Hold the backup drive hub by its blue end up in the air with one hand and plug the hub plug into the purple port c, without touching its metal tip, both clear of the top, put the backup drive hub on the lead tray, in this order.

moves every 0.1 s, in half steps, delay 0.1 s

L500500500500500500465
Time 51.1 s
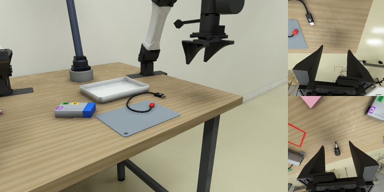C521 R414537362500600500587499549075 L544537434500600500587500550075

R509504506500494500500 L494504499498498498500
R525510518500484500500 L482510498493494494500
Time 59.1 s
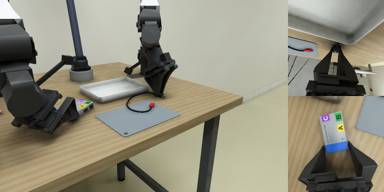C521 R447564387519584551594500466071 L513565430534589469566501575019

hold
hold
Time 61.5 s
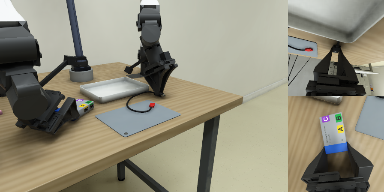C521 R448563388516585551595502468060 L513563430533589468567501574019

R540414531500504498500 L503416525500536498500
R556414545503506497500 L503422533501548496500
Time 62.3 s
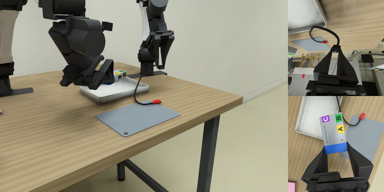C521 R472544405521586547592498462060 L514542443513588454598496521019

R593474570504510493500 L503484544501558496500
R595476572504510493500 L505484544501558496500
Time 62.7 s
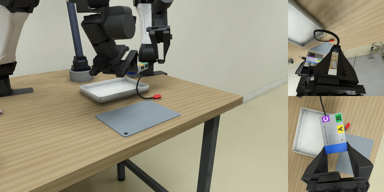C521 R489540417527586544590494457060 L515539450498588452598493484019

R577480558504506493500 L502484535501546496500
R559484546 L502488527499536496500
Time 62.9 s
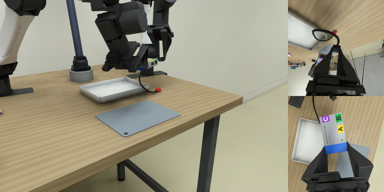C521 R497539423529585544589493455060 L516538454491588454594492467019

R546488535503504495500 L500490520500526498500
R528490521 L499494512500516500500
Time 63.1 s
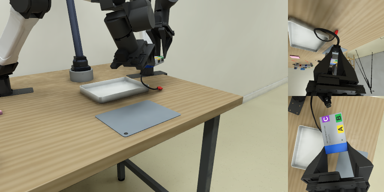C521 R502538427530585544589492454060 L516537457488588455590491458019

hold
hold
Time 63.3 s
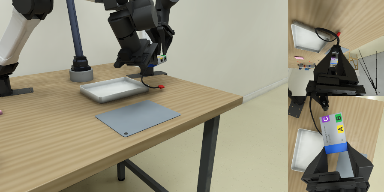C521 R503537428531585544588492453060 L516536458486588456588491454019

hold
hold
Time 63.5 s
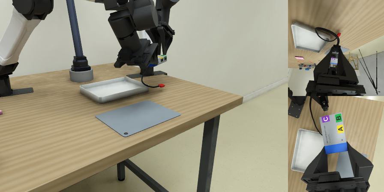C521 R503537428531585544588492454060 L516536458486588456588491454019

hold
hold
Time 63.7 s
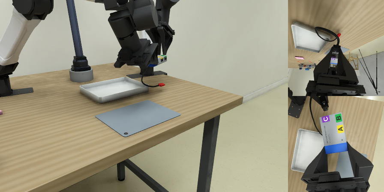C521 R503537428531585544588492454060 L516536458486588456588491454019

hold
hold
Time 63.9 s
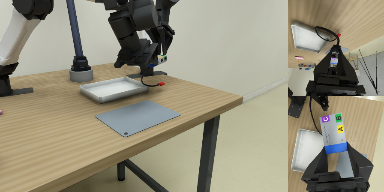C521 R503537428531585544588492454060 L516536458486588456588491454019

hold
hold
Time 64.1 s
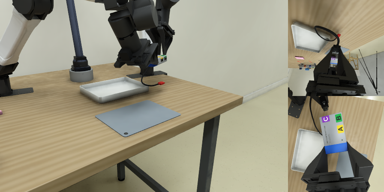C521 R503537428531585544588492454060 L516536458486588456588491454019

hold
hold
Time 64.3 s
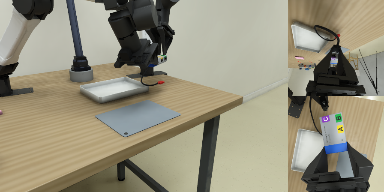C521 R503537428531585544588492454060 L516536458486588456588491454019

hold
hold
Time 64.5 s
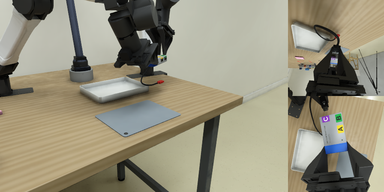C521 R503537428531585544588492454060 L516536458486588456588491454019

hold
hold
